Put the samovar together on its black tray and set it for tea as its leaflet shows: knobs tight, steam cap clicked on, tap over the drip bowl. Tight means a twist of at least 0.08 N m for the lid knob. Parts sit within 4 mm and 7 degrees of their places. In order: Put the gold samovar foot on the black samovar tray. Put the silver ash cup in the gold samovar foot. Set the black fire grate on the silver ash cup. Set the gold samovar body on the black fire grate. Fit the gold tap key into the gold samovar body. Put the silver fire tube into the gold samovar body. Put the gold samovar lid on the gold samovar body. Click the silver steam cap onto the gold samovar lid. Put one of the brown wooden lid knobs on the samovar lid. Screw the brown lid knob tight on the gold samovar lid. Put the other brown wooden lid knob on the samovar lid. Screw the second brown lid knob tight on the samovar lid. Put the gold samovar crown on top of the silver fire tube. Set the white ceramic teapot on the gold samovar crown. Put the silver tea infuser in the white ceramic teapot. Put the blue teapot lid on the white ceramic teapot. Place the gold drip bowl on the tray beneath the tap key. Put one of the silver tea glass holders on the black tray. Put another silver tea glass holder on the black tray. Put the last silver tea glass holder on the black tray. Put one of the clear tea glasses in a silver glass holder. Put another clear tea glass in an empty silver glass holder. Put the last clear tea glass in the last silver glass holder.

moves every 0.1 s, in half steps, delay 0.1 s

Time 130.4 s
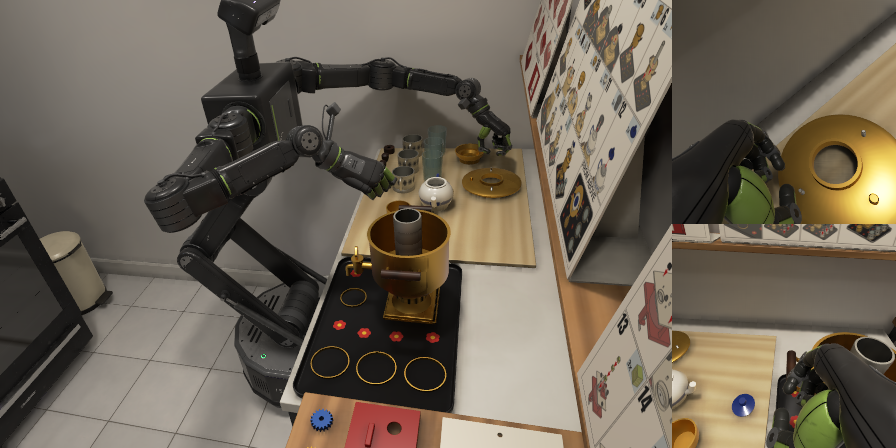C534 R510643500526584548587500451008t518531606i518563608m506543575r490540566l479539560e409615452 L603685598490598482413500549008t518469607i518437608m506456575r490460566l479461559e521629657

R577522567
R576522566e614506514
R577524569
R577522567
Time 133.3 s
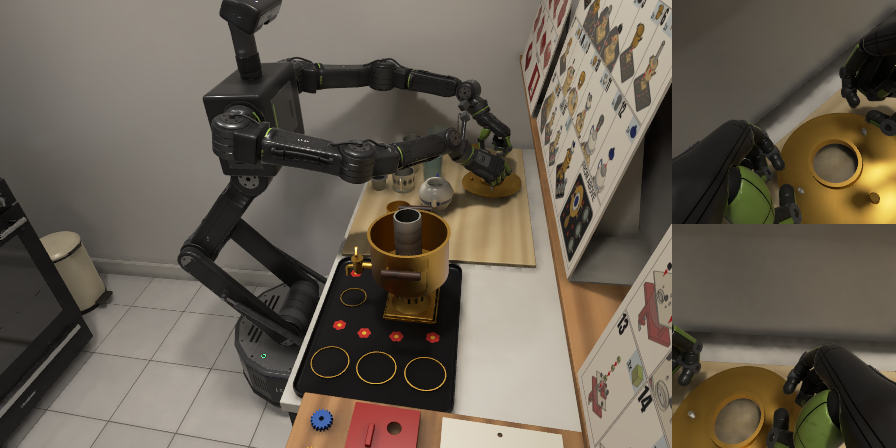C534 R595685569527584547587500451008t518531606i518563608m506543575r490540566l479539560e495636518 L603685598490598482413500549008t518469607i518437608m506456575r490460566l479461559e521629657

L496496498
hold
R496498498
R496504498 L496504500
R494520499501500498500 L494518499
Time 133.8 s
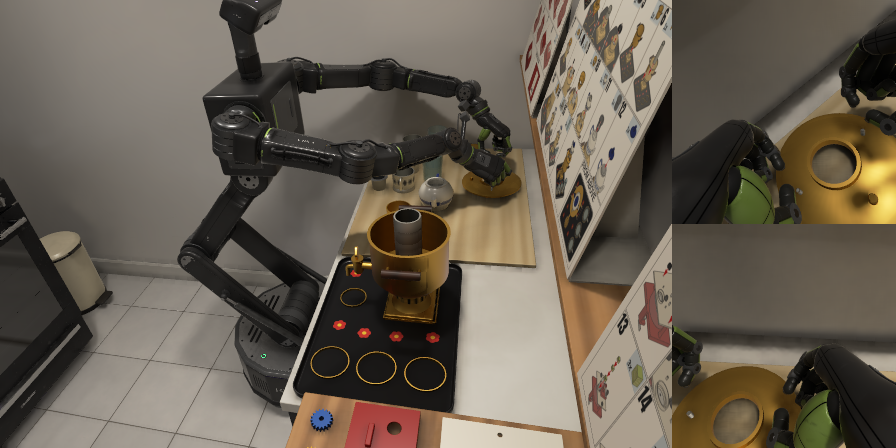C534 R595685568527584547587500451008t518531606i518563608m506543575r490540566l479539560e495636517 L603685598490598482413500549008t518469607i518437608m506456575r490460566l479461559e521630657

R494536499 L493536501500498500500
R495546498 L494546499498498499500
R496544498501500498500 L496546500
R496534498 L496534498
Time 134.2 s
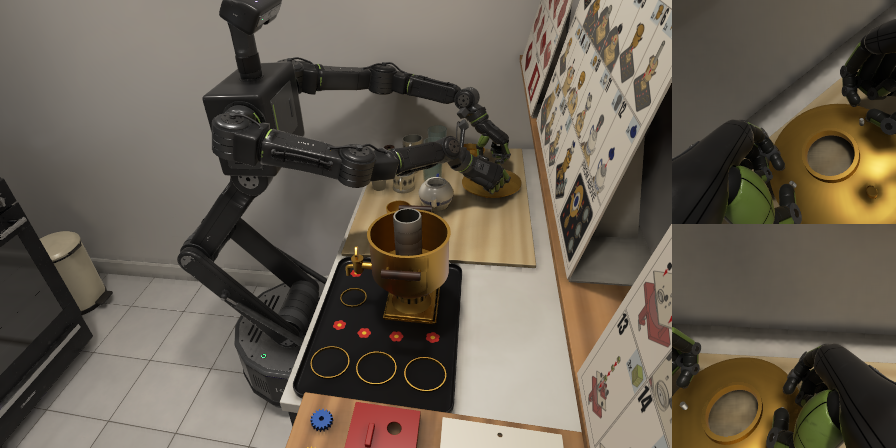C534 R595692568527584548587500451008t518531606i518563608m506543575r490540566l479539560e494639519 L602693598490598481412500548008t518469607i518437608m506456575r490460566l479461559e521633657

R496520498 L496520498
hold
R496500500
Rt500503500i500496500 Lt500497500i500504500
